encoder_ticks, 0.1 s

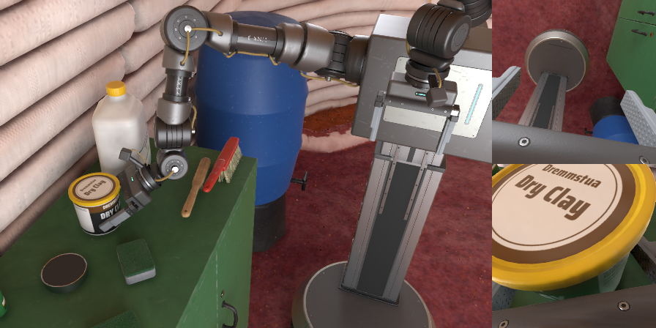R joints -60 125 -5 102 -10 -55 -12, 503 -699 38, 59 -65 -48, -74 -67 0, 110. L joints 152 -8 -117 100 -37 54 -150, 383 -58 330, 0 0 -100, 0 -100 0, 110. Torso joints 762. Camera 1143 -115 768, -77 -26 -59, -34 94 3
1370,3465,1997,3213,1940,1419,1908,110,3781,1954,720,3189,1627,2659,344,110,762

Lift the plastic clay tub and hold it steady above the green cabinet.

1369,3465,1997,3211,1941,1421,1908,103,3781,1954,720,3189,1627,2659,344,110,762
